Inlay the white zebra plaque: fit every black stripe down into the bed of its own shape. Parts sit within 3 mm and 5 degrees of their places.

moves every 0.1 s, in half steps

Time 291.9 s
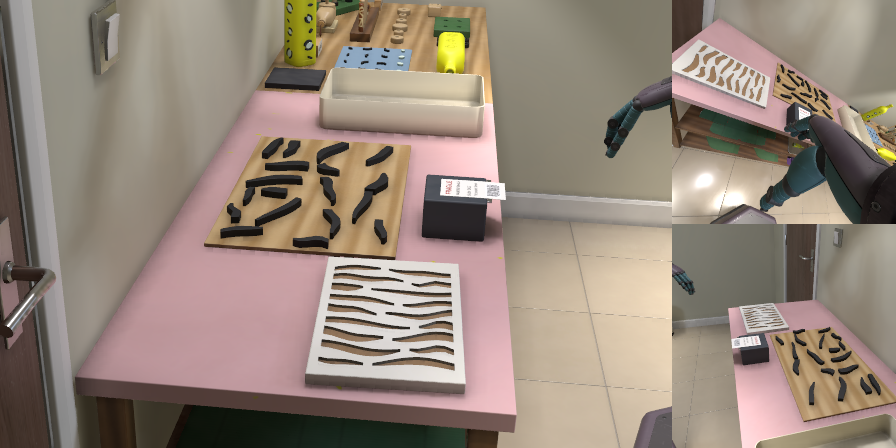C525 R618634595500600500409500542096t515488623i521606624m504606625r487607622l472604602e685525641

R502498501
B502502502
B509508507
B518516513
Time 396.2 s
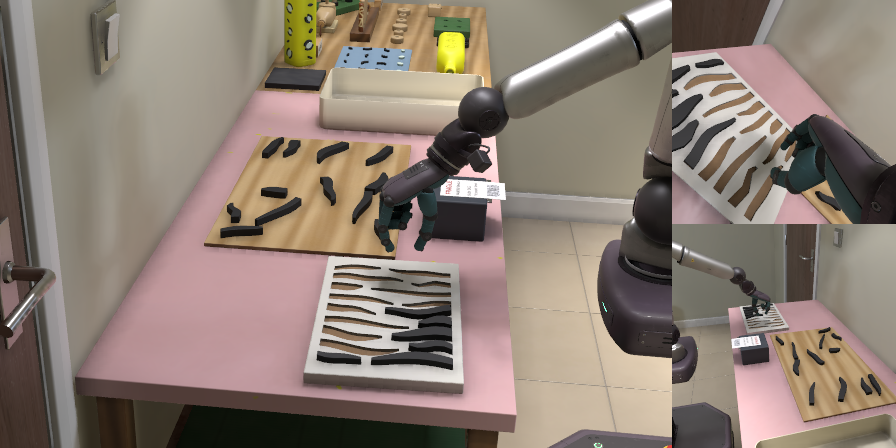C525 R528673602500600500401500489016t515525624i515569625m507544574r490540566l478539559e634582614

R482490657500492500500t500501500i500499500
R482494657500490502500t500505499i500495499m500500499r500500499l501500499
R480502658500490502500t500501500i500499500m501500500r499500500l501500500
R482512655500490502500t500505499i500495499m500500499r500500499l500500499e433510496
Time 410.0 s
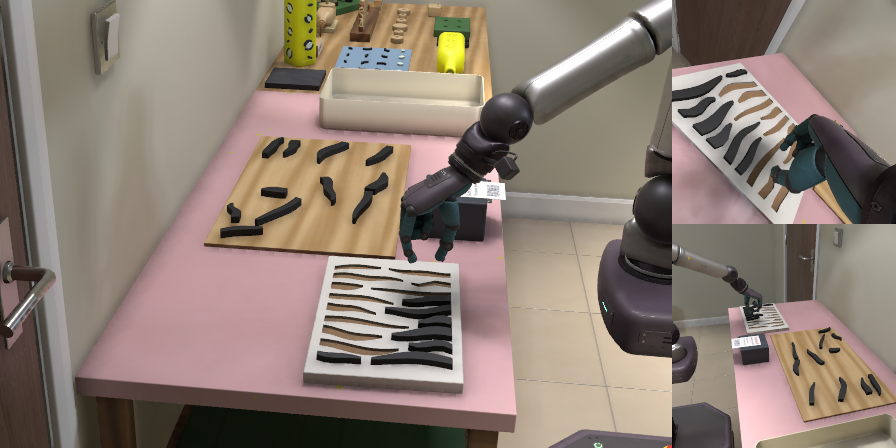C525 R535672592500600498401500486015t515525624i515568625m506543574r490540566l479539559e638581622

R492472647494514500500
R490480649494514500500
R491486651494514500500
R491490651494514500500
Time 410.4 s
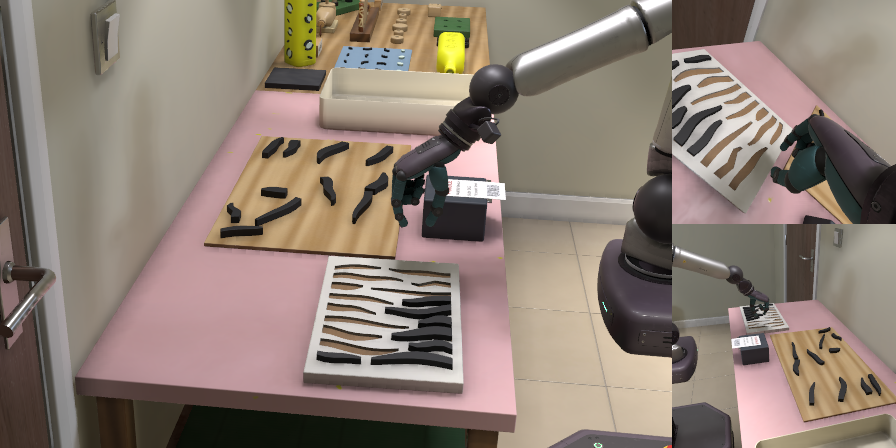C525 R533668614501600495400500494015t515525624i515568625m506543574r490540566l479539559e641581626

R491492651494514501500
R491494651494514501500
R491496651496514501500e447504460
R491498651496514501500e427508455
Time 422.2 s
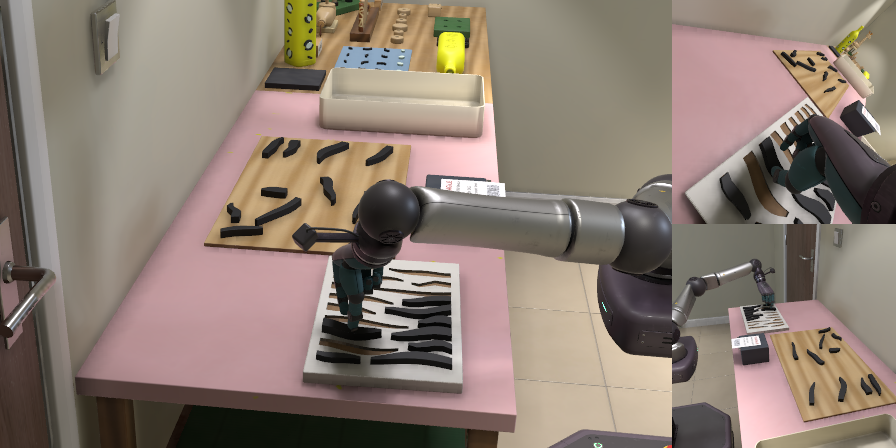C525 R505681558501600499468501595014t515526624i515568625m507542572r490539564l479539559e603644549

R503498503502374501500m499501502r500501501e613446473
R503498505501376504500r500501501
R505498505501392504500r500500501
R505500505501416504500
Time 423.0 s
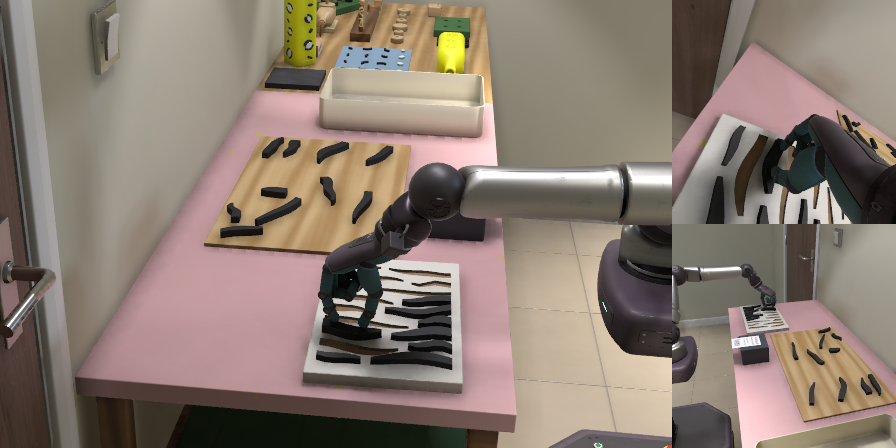C525 R506683559500600500407500536015t515526624i515568625m506543574r490540566l479539559e621629549

R502528501
R504532499
R504530501m500500499r500500499
Rl500500499
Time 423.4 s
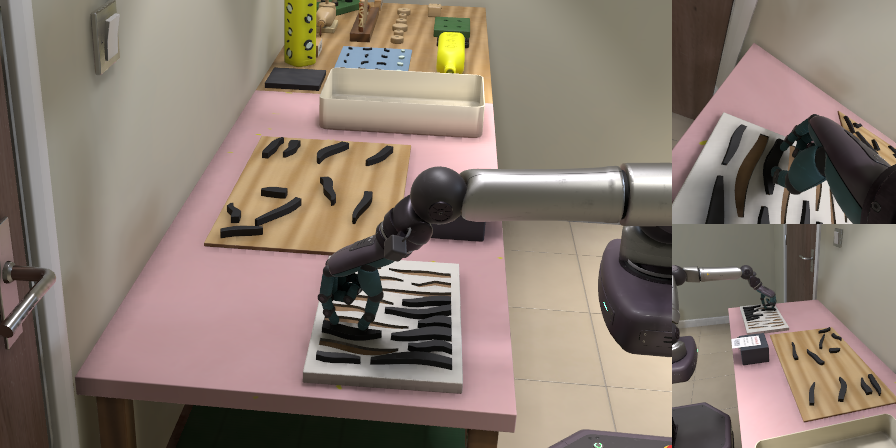C525 R505684559499600500406499535015t515525624i515568625m506543574r490540566l479539559e621629549

hold
R502530501m500500499
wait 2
R504514501
R503496503t501499501i500501501m500500501
R500478523500508498500t500498501i499503501r500500501l500500501
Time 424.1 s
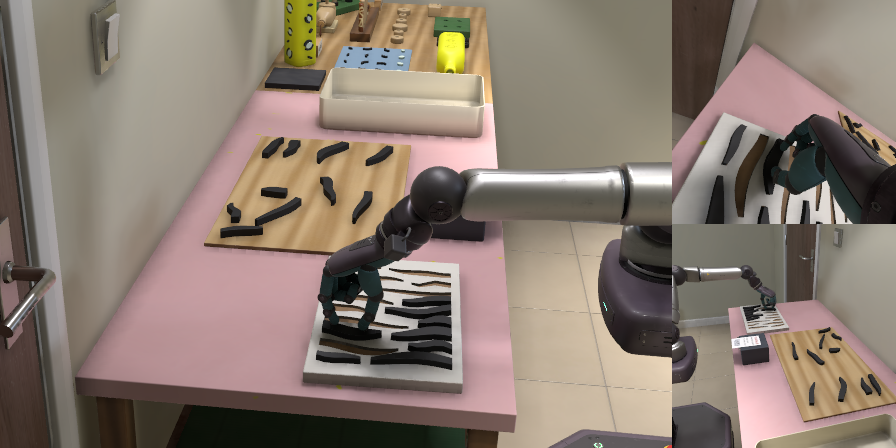C525 R505684559499600500406499535015t515525624i515568625m506543573r490540565l479539558e621629549

R491460548500516498500t500497500m500500502
R483454587496528501500t500498500i500503500e470494512
R476458616496538501500
R472474635495544503500
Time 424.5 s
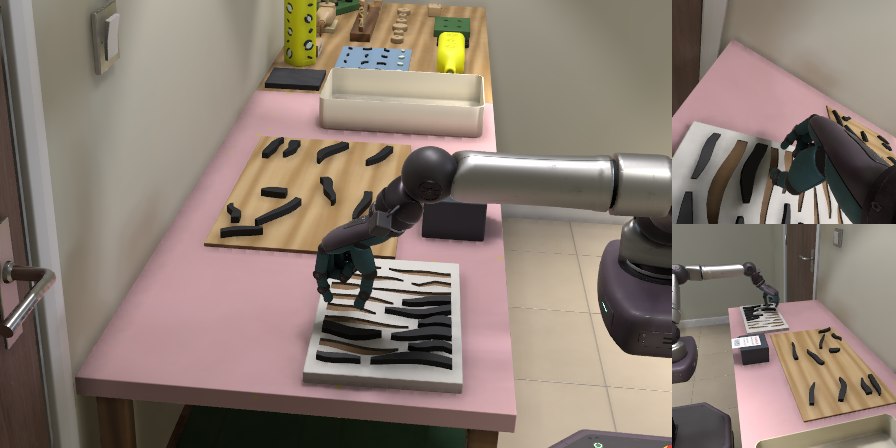C525 R503678568499600499411500546019t515523624i515571626m506543574r490540566l479539559e618627551

R470482644497546503500
R471488646497548503500e433512521
R471490648497548503500e426516525
R469492648495548505500e422520528
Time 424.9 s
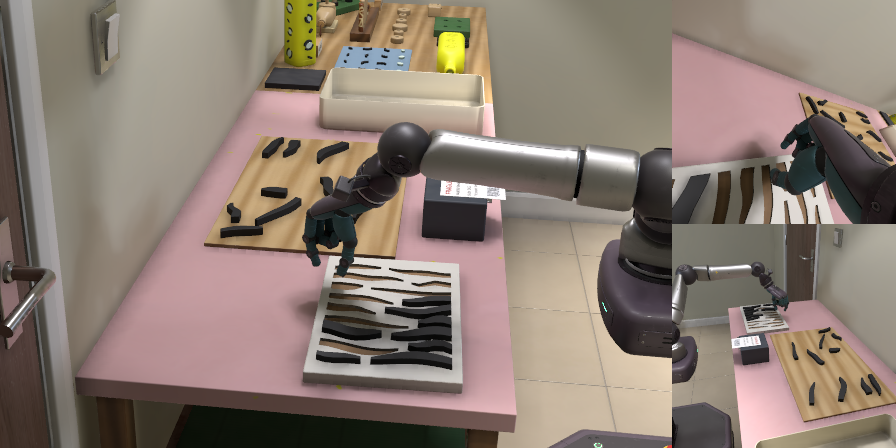C525 R498676590497600497425500566020t515522624i516572626m506543575r490540566l479539559e608628554

R469494648495548505500i499499500e416520536
R469494648497548505500e415522540
R471498648497548505500t500501500e413524547
R471498648497548505500i500499500e412526553
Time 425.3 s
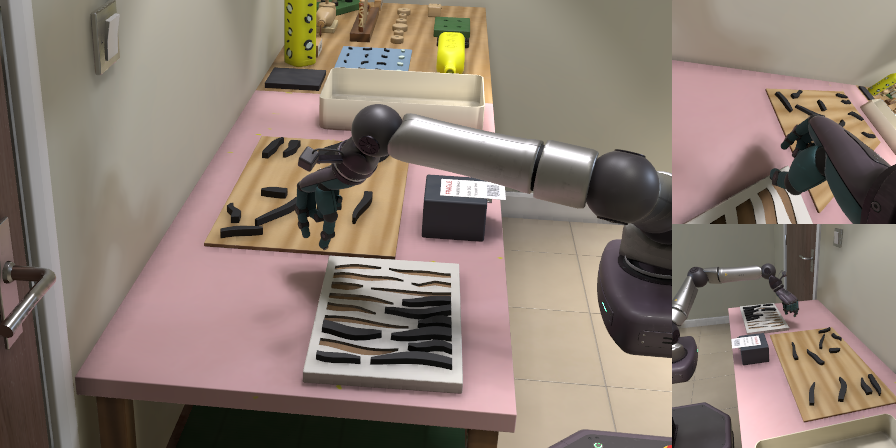C525 R492675613494600496445500583019t515522624i515571626m506543575r490540566l479539559e595631560

R471500648498548507500
R469500648500548506500
R469502648500548506500
R469504648500550506500
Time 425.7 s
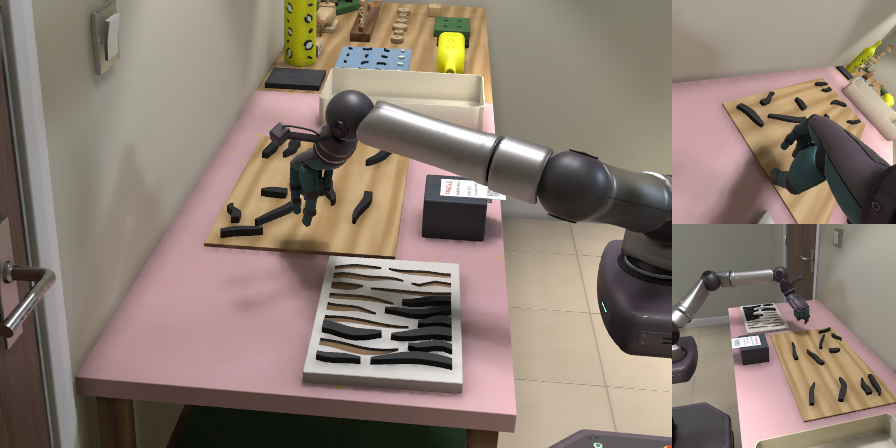C525 R487676635490599497468500595018t515523624i515571626m506543575r490540566l479539559e581635570

R471506648500548506500e412532594
R471506648500548506500e415536604
R471508648500548506500e420538615
R471510646500548506500e423538629
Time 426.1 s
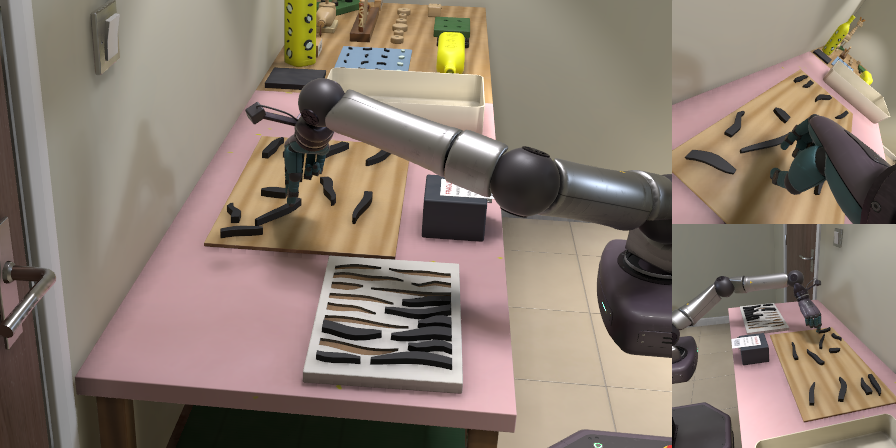C525 R481677658487599499493500600018t515523624i515571626m506543575r490540566l479539559e568640585

R472514643500548506500e432536639
R474516633500544506500e446536637
R478520617501538504500
R484522591501528504500
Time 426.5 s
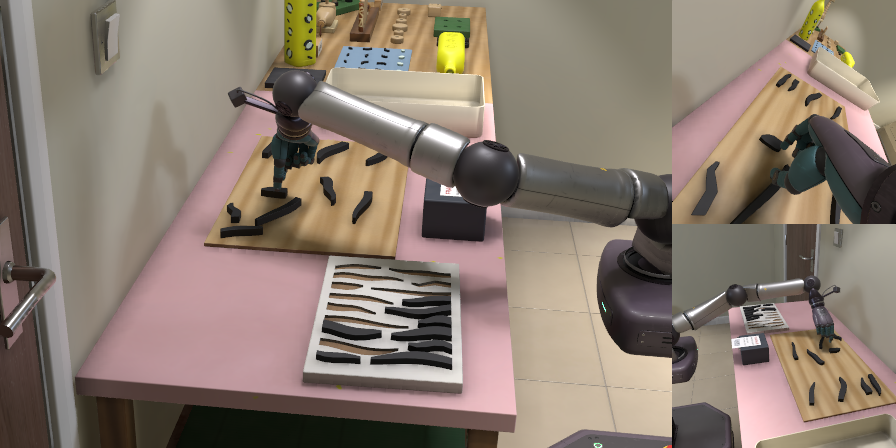C525 R476679678484599503517500598018t515523624i515571626m506543575r490540566l479539559e558645605

R490522565500520502500
R495516538
R499508519500506502500
hold
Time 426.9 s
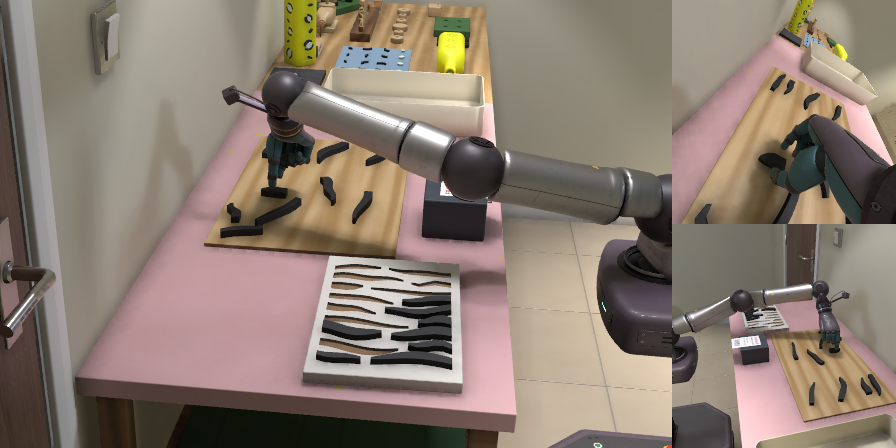C525 R474682687484599504526500597018t515523624i515571626m506543575r490540566l479539559e555648615

hold
hold
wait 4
R502508500
R502516500
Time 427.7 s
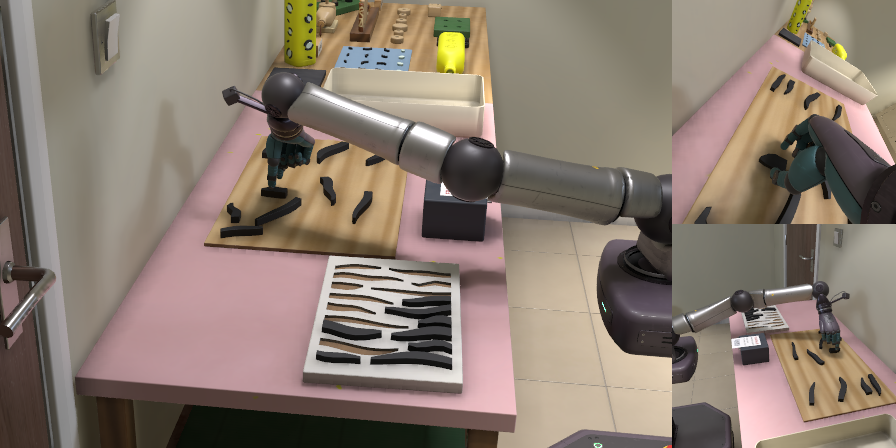C525 R474683687483598505526500597018t515523624i515571626m506543575r490540566l479539559e555648615

R502524500
R502524500
R502518501
R502512501t500505500i500494500
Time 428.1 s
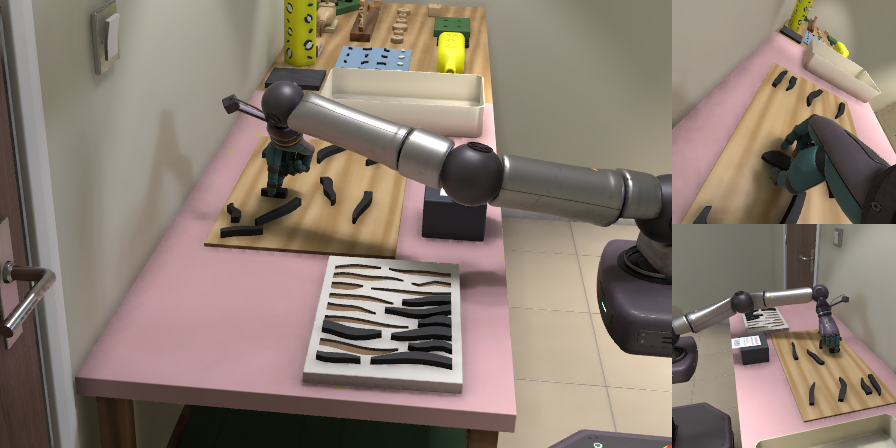C525 R474686687483598505526500597018t515523624i515571626m506543574r490540566l479539559e555650614

R502508501
Ri500493500
Rt500504500i501493500
Rt500504500i501493500
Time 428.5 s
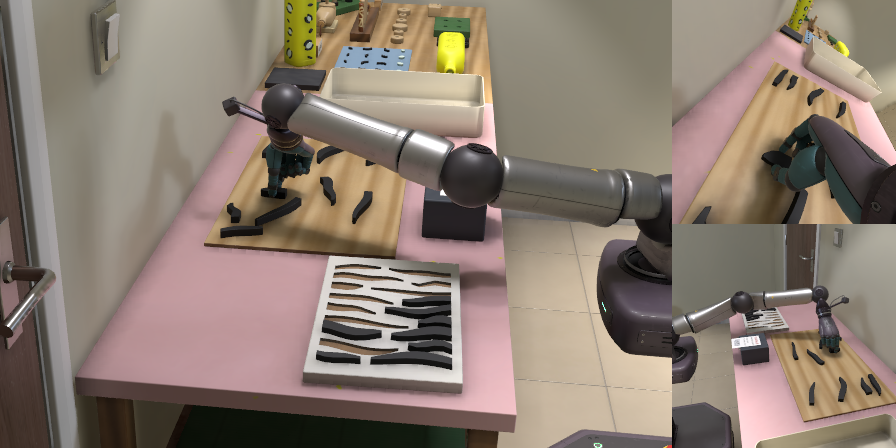C525 R474687687483598505526500597010t515528625i516563626m506543575r490540566l479539559e555650614

Rt500501500i500496499
Rt500506498i500493497m500500498r500501499l500500499
Rt501509497i501491496m500500497r500500497l501500497
Ri501492497m500500497
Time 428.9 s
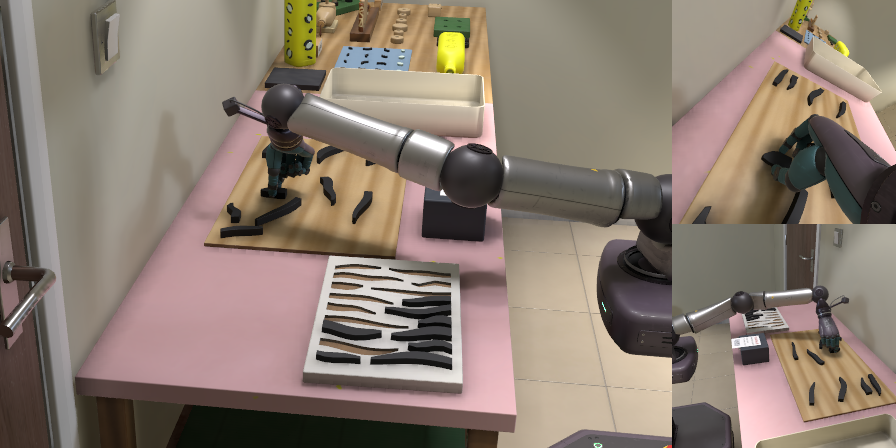C525 R474687687483598505526500597009t515528624i515562625m506543572r491540564l479539558e555650614

R502500501t501510498i502491498m500500497r500500497l501501497
Rm500500497r500500497l501501497
Ri501491498m500500497
R504502501m500500497r499500497l500500498
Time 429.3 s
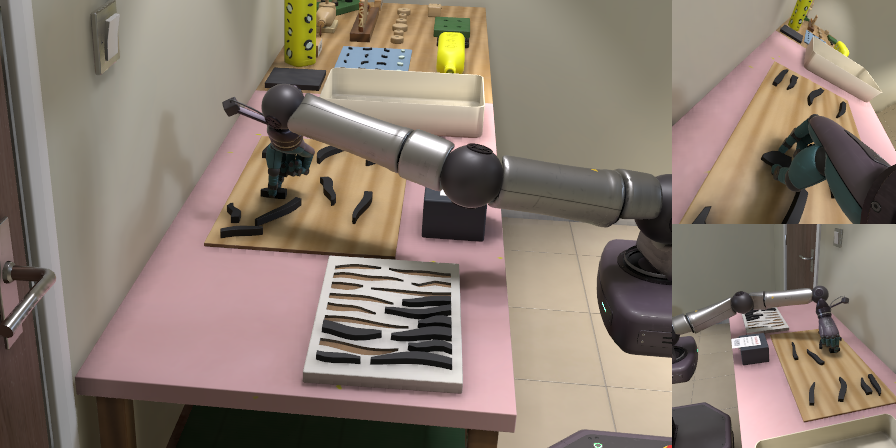C525 R474687687483598505526500597009t515529624i516562626m506544569r491540561l480540554e555650614

hold
Rm500500497r500501497l500500498
hold
Rm500500497r500501498l500501498
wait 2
